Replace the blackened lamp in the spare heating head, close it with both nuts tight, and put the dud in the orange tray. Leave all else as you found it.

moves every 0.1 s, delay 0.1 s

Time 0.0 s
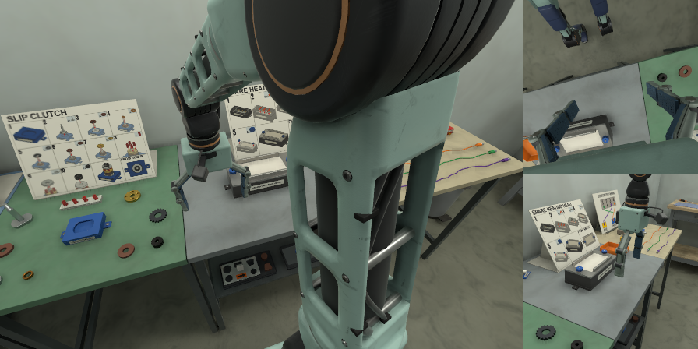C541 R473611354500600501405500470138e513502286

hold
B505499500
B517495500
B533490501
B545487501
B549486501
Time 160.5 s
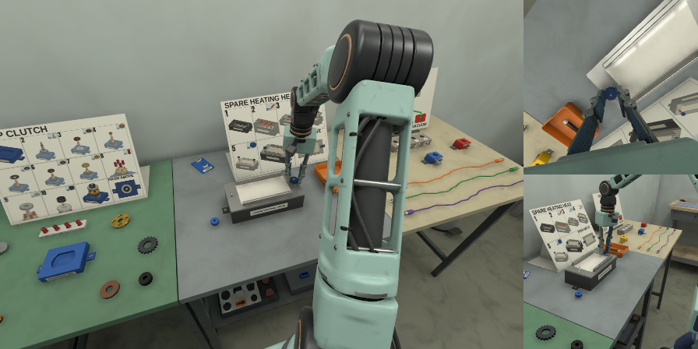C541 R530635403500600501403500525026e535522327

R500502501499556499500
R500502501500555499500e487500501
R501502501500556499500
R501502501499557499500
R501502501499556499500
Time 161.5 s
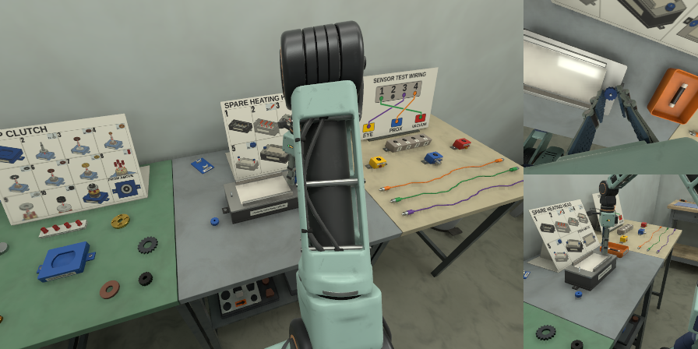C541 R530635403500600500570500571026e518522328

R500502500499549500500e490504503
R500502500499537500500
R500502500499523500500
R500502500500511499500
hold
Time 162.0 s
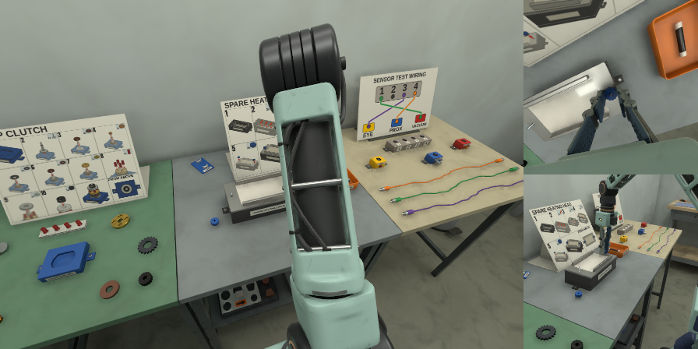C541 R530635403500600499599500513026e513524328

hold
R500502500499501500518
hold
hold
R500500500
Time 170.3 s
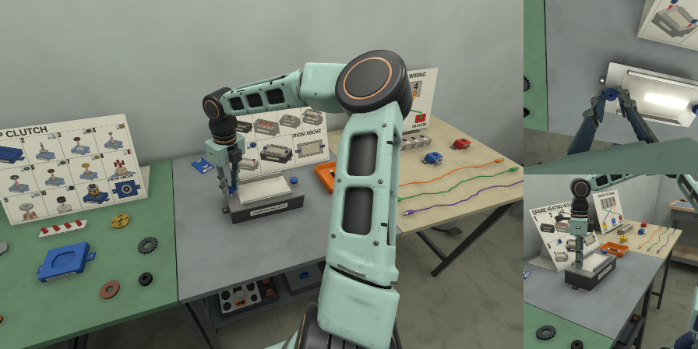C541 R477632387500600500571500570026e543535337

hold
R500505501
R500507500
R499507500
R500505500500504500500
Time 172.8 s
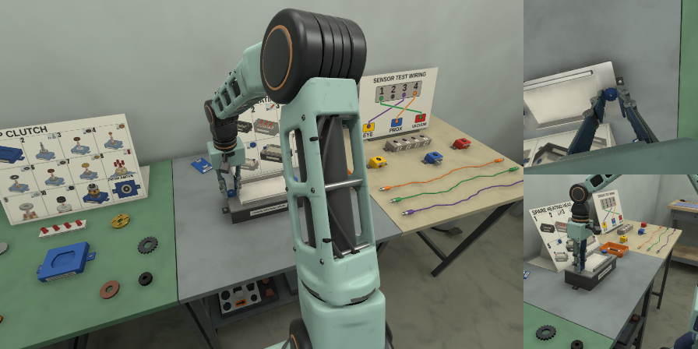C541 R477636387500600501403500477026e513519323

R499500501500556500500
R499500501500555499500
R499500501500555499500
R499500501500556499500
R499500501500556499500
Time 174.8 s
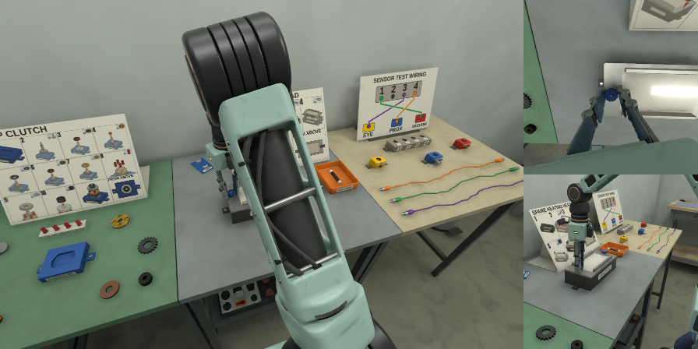C541 R476636387500600500583500556034e495519315

R501501499500496500500
R501501499500477500500
R501500500500456500500
R500500501499446500500
R500500500500445500500
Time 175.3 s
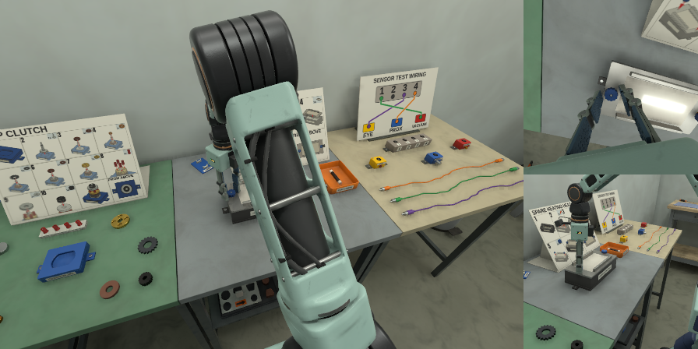C541 R477636387500600500559500581039e497519316

R500500500500445501500
R500499499500445501500
R500500500500445501500
R500500500500444500500
R500500501500445500500
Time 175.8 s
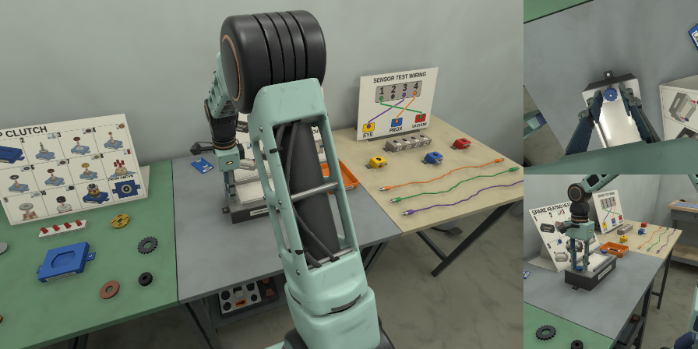C541 R477636387500600500460500592039e504518319

R500500500500445501500
R500500500500444501500e517501507
R500499500500445500500
R500499500500445500500
R500500500500444501500
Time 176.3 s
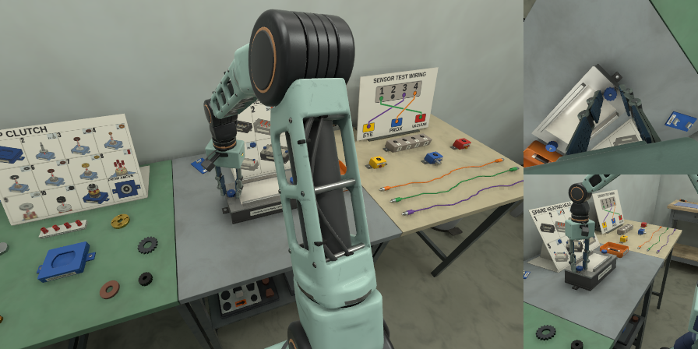C541 R477636387501600501401500511039e511519322

R500500500500445501500
R500500500500444500500
R500500500500444500500
R500500501500444501500
R500500501500444501500e519507509
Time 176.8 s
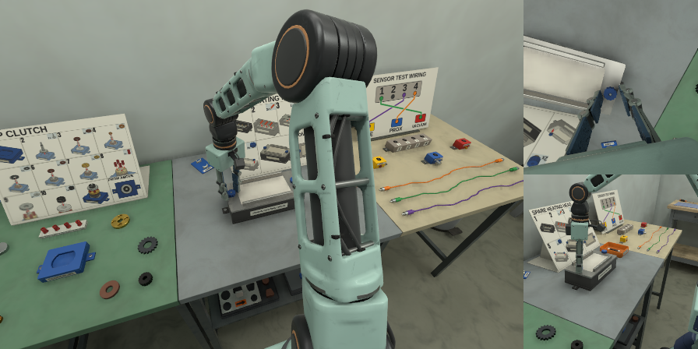C541 R477635387500600501440500420039e519520325

R500500500500444501500
R500500500501444501500
R500500500501445500500
R500500499500443500500
R500500500500444500500
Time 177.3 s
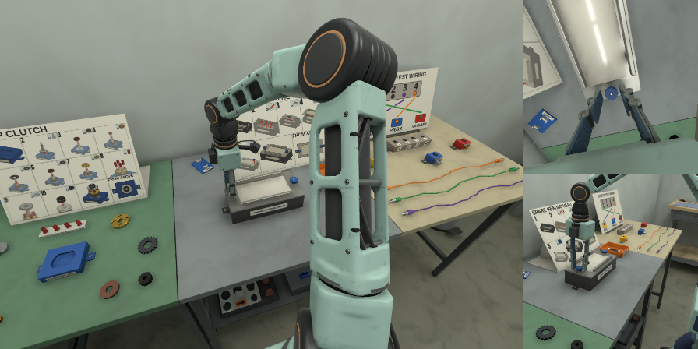C541 R477635387499600500540501408039e528524329

R500500501500445501500
R500500500500444501500
R500500500500444501500e518513510
R500499500501444501500
R500500500501444501500
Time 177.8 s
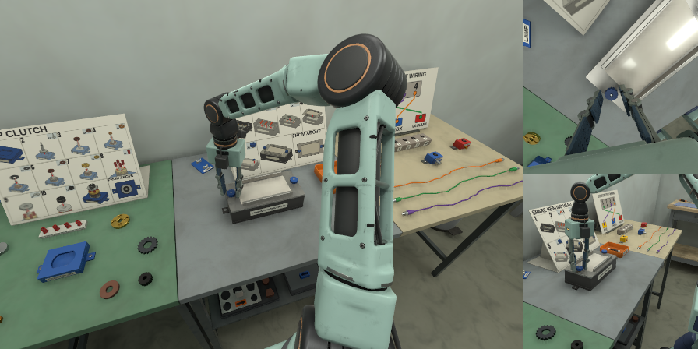C541 R477635387500600499599500488039e536530334

R500500500500447500500
R500500500500457500500
R500500500500470500500
R500500500500485500500
R500500500
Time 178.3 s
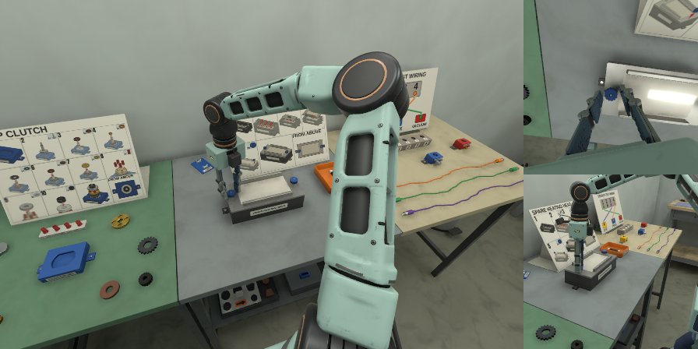C541 R477635387500600499574500568039e542536338

hold
hold
R500500500500501500479
hold
hold
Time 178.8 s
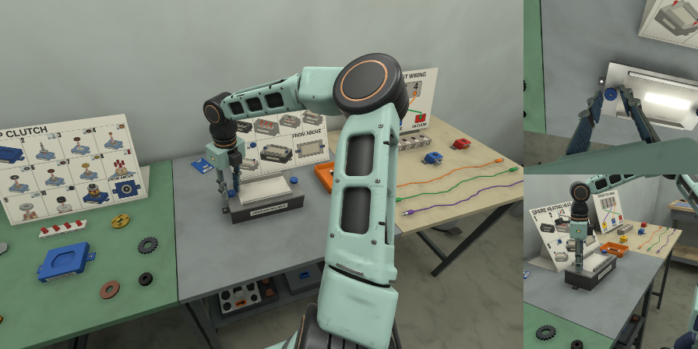C541 R477635387500600499571500570034e542536338

hold
hold
hold
R500500500500503500500
R500500500500523500500e497496497
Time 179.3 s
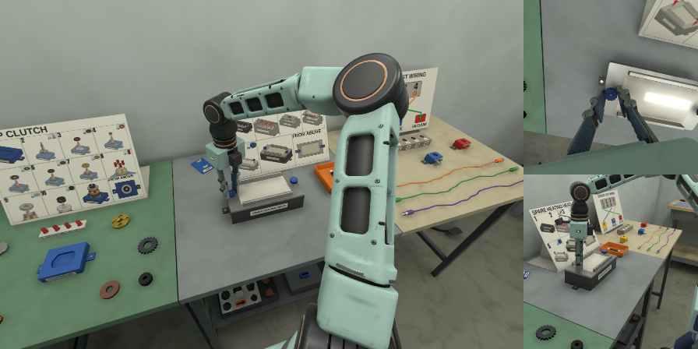C541 R477635387500600499572500570027e542536338

R500501500500544500500
R500501500500554500500
R499501500500556499500
R499501500499556499500
R499501500499556500500
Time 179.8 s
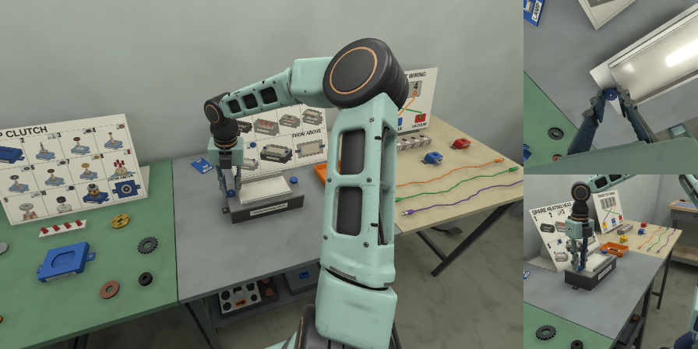C541 R477635387500600500600500492027e537530334

R499501499500556499500e486490492
R498501500500555499500
R498501500499555499500
R498501500499555499500
R497501500499555499500
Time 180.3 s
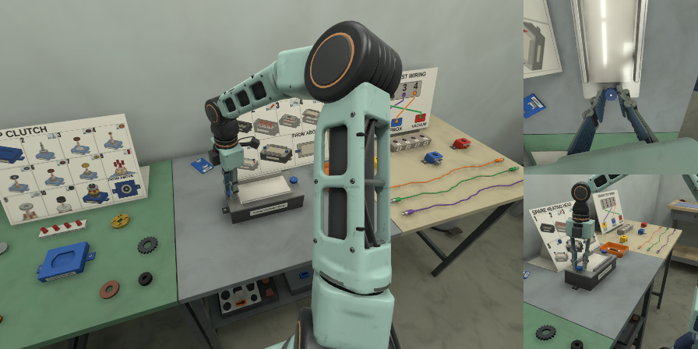C541 R477635387499600500543500410027e529524330

R497501500499556500500
R497502501499556500500
R497502501499555499500
R497502501499556499500
R497502501500557500500e487497495
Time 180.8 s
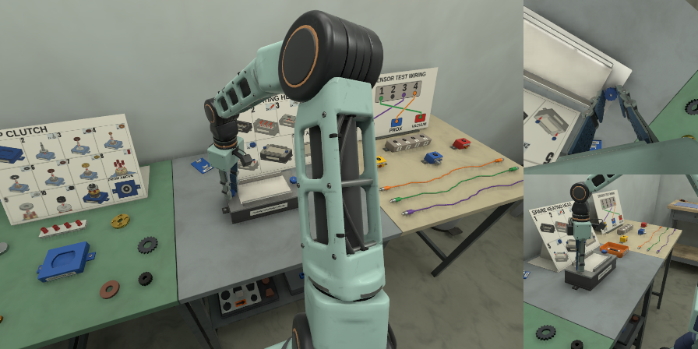C541 R477635387500600500444500417027e520520325

R498502501500556500500
R498502502500556500500
R498502502500556500500
R498502502500555499500
R499502502500556499500
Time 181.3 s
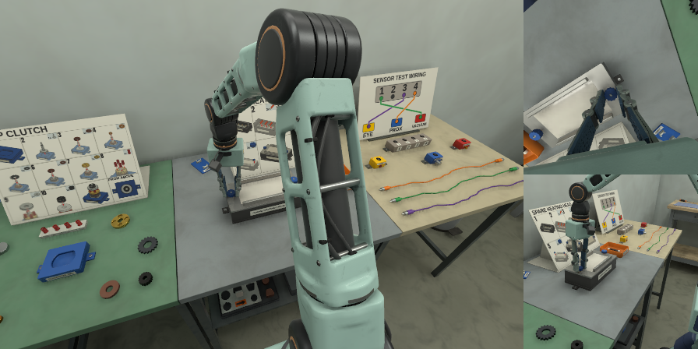C541 R477635387500600500400500508027e513519322

R499502502501556499500
R499502502501555499500
R500502501500556499500
R500502501500555499500
R500502501500556499500e488501497
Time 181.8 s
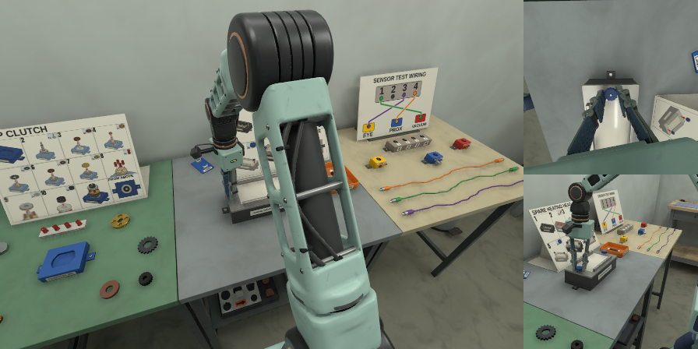C541 R477635387500600500457500590027e505518319

R500502501499555499500
R500502500499556499500
R500502500499556499500
R500502500499553499500
R500502500499543499500
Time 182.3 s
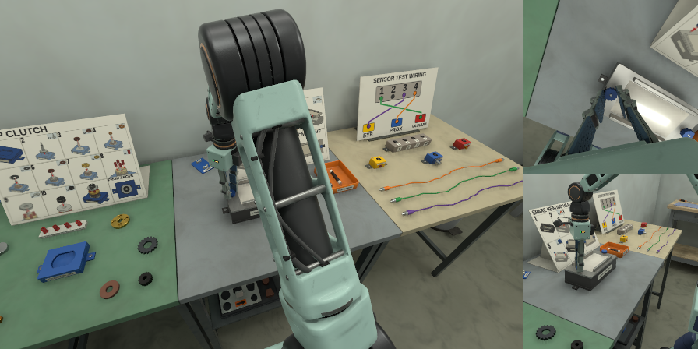C541 R477635387500600500556500583027e498518316

R500502499499530499500
R500502499499515499500
R500502499499505500500
hold
R500502499500499500500
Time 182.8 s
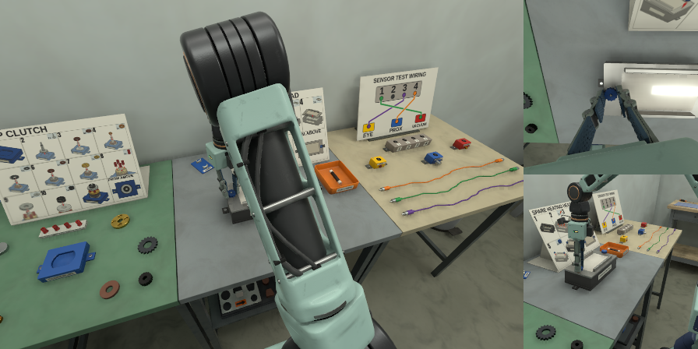C541 R477635387500600500583500556027e494519315

hold
hold
R500502499500499500514
R500502499500499500512
hold
hold
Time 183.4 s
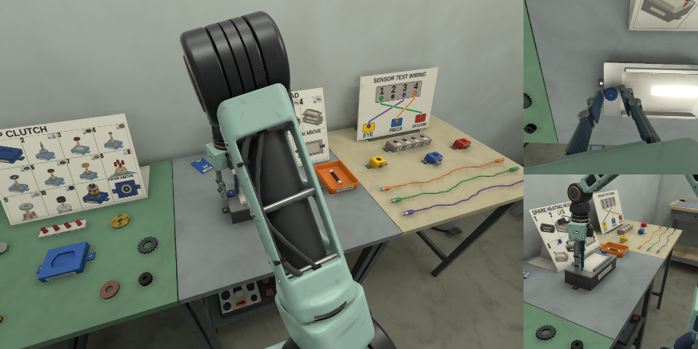C541 R477636387500600500583500556039e494519315

R500500500500496500500
R500500500500477500500
R500500500500456500500
R500500500500446500500
R500500500500444500500
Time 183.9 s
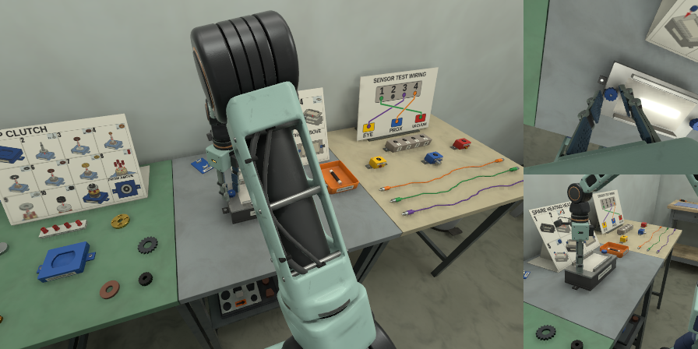C541 R477636387500600500551500586039e497519316

R500500500500444500500e516499507
R500500500500444501500
R500500501500444501500
R500500500500445500500
R500500500500444500500
